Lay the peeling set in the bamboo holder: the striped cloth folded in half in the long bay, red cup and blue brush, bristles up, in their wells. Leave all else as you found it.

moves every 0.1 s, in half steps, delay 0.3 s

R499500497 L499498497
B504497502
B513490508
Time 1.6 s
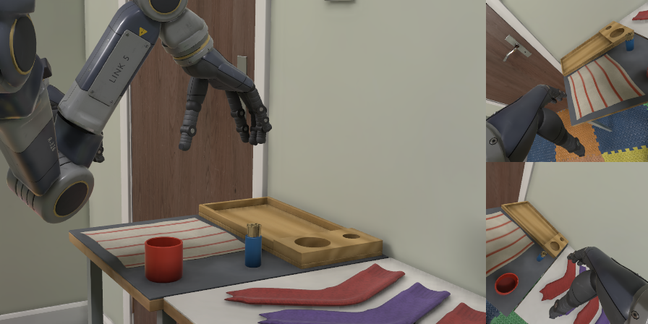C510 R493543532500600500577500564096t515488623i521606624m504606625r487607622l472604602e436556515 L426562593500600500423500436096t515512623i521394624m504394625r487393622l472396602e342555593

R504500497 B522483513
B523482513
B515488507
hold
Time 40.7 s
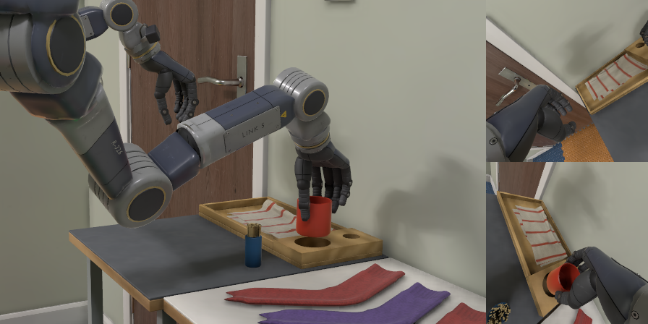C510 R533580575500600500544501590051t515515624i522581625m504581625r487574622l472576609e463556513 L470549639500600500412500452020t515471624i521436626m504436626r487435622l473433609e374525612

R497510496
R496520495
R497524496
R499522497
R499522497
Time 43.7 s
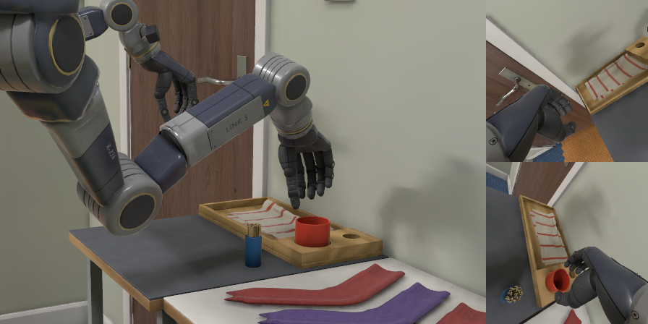C510 R526573572513599498527498596052t515513625i521581626m504580626r487581622l472582609e460559512 L470549639500600500412500452020t515471624i521436626m504436626r487435622l473433609e374525612

R452508476497474485500t500499500i500501500m500501500
R452514476496478486500
R455520478498482487500
R460520481499486490500
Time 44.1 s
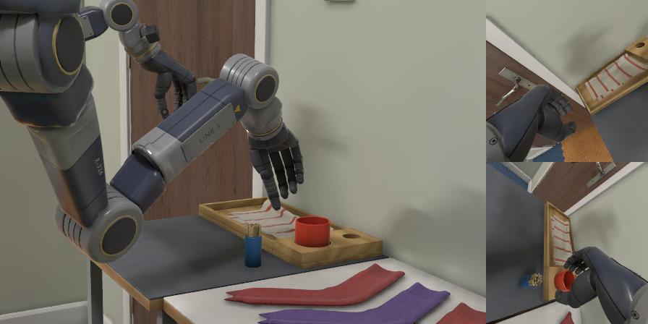C510 R516573567528596500506498600046t515517625i521578625m504578625r487580622l472582609e454566504 L470549639500600500412500452020t515471624i521436626m504436626r487435622l473433609e374525612

R477512487
hold
R499500497
hold
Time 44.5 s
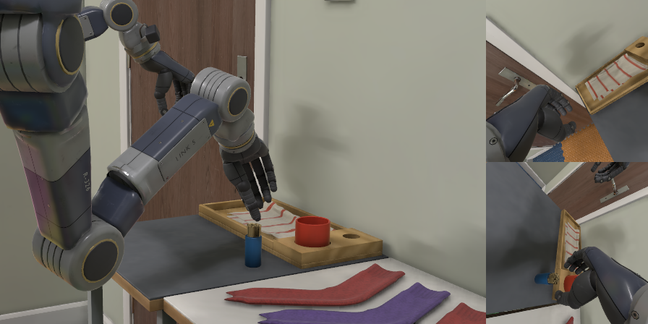C510 R507577563536593502493500600050t515514624i521579625m504580625r487580622l472582609e449573495 L470549639500600500412500452020t515471624i521436626m504436626r487435622l473433609e374525612

R499502497
R501516498
R501532498
R501544498e487510482
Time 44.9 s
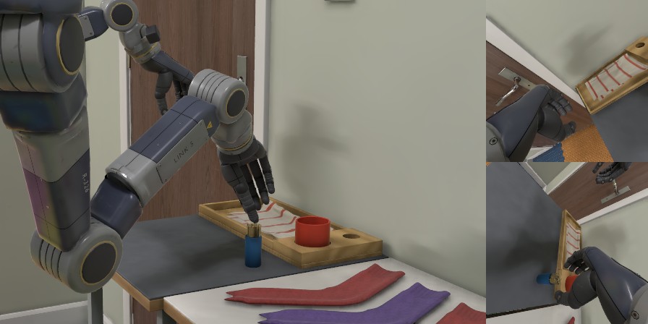C510 R507577563536593502494500600050t515514624i521579625m504580625r487580622l472582609e449574494 L470550639500600500412500452020t515471624i521436626m504436626r487435622l473433609e374525612

R499548497
R499540497
R501530498
R499516497
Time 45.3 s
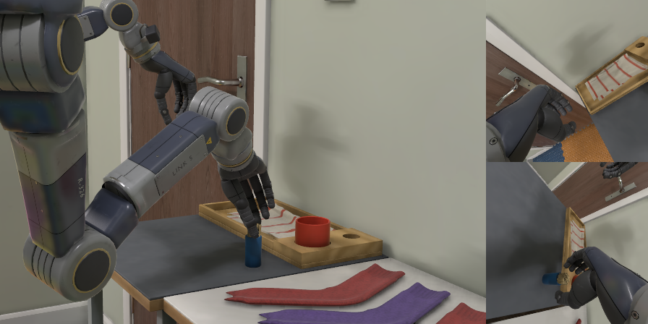C510 R507585563536593502494500600050t515514624i521579625m504580625r487580622l472582609e447575491 L470550639500600500412500452020t515471624i521436626m504436626r487435622l473433609e374525612

R499504497
hold
Rt500504500i500496500m500496500r500496500l500496500
Rt500512500i500488500m500488500r500488500l500488500
